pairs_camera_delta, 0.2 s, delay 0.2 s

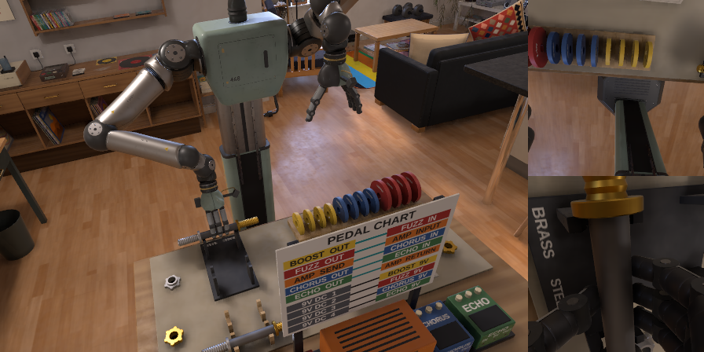R -155 188 1240, 19 95 24, 27 19 -94, 17, tips 0 -18 144, 23 17 146, 0 17 146, -23 17 146. L 203 -191 1057, 8 80 59, -95 25 -21, 126, tips 0 76 145, 23 -74 147, 0 -74 147, -23 -74 147. Base. Camera 980, -8 -81 -59

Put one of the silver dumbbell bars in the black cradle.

R: position x=+1 y=+14 z=+11 rotation rx=-0.1 ry=+0.0 rz=-0.1 grip=-16 thumb thumb_x=+0 thumb_y=+24 thumb_z=-12 index index_x=+0 index_y=-13 index_z=-5 middle middle_x=+0 middle_y=-13 middle_z=-5 ring ring_x=+0 ring_y=-13 ring_z=-5 | L: position x=+0 y=+0 z=+0 | base forward=+0 left=+0 turn_left=+0.0
